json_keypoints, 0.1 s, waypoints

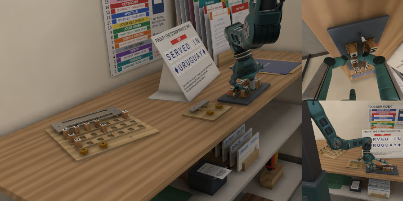R 315 -358 48, 17 -48 -86, 75 -51 43, 81, tips 0 -13 153, 17 10 151, -99 57 134. Base. Camera -237 947 519, 59 -74 -34, -80 -60 -8
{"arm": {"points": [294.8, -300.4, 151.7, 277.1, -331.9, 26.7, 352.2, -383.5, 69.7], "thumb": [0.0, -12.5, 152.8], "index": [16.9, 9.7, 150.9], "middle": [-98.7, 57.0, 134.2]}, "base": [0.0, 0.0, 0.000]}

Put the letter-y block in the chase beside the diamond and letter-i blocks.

{"arm": {"points": [293.7, -300.7, 151.8, 281.6, -334.9, 29.7, 345.2, -378.8, 65.4], "thumb": [0.0, -7.5, 149.5], "index": [10.6, 5.7, 147.7], "middle": [-98.8, 57.1, 134.2]}, "base": [0.4, 0.0, 0.001]}
